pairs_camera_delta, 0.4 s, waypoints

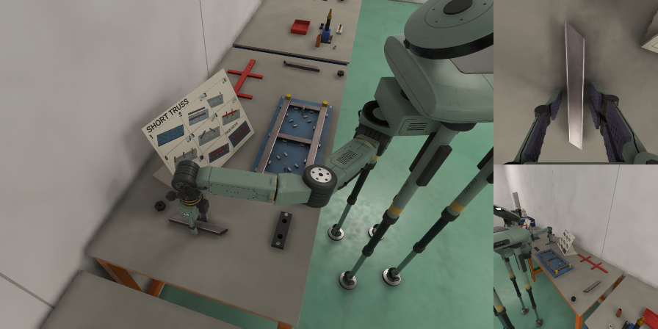R -163 194 1017, 0 65 76, 31 -72 62, 45. Base. Camera 919, 0 -65 -76

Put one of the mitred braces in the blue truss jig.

position x=+0 y=+2 z=+2 | base forward=+0 left=+0 turn_left=+0.0
